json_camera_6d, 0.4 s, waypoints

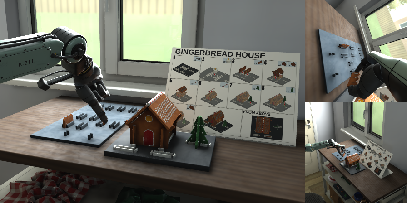R -152 35 874, 41 83 38, -28 -28 92, 31, tips 19 22 149, 20 91 150, 8 54 76, -13 51 67. Base. Camera 351, 2 -96 -26
{"arm": {"position": [-0.152, 0.035, 0.874], "rotation": [-0.868, 0.484, -0.113, -0.277, -0.283, 0.918], "gripper": 0.031, "thumb": [0.019, 0.022, 0.149], "index": [0.020, 0.091, 0.150], "middle": [0.008, 0.054, 0.076], "ring": [-0.013, 0.051, 0.067]}, "base": [0.000, 0.000, 0.000]}

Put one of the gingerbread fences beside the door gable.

{"arm": {"position": [-0.119, 0.064, 0.799], "rotation": [-0.691, 0.579, -0.434, -0.649, -0.232, 0.724], "gripper": 0.015, "thumb": [0.020, 0.032, 0.147], "index": [0.021, 0.081, 0.149], "middle": [0.008, 0.054, 0.076], "ring": [-0.013, 0.051, 0.068]}, "base": [0.000, 0.000, 0.000]}
